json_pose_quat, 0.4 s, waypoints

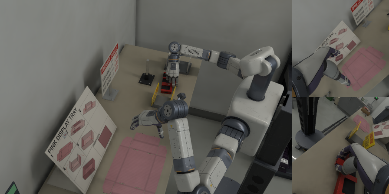R 530 -261 868, -12 -4 -99, -37 93 0, 17, tips 15 29 124, 24 61 125, 6 62 125, -10 40 63, -21 39 57. L 368 385 1185, 0 0 -100, -100 0 0, 96, tips 15 12 123, 21 -106 124, 4 -106 125, -13 -107 122, -28 -104 102. Base. Camera -9 1149 2219, 33 -63 -70, -86 -50 4
{"right": {"position": [0.530, -0.261, 0.868], "rotation": [0.061, 0.187, -0.980, 0.010], "gripper": 0.017, "thumb": [0.015, 0.029, 0.124], "index": [0.024, 0.061, 0.125], "middle": [0.006, 0.062, 0.125], "ring": [-0.010, 0.040, 0.063], "little": [-0.021, 0.039, 0.057]}, "left": {"position": [0.368, 0.385, 1.185], "rotation": [0.000, -0.707, 0.708, 0.000], "gripper": 0.096, "thumb": [0.015, 0.012, 0.123], "index": [0.021, -0.106, 0.124], "middle": [0.004, -0.106, 0.125], "ring": [-0.013, -0.107, 0.122], "little": [-0.028, -0.104, 0.102]}, "base": [0.000, 0.000, 0.000]}

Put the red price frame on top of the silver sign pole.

{"right": {"position": [0.534, -0.260, 0.908], "rotation": [0.032, 0.185, -0.982, 0.007], "gripper": 0.002, "thumb": [0.017, 0.045, 0.119], "index": [0.022, 0.052, 0.122], "middle": [0.006, 0.054, 0.122], "ring": [-0.010, 0.040, 0.059], "little": [-0.020, 0.040, 0.054]}}
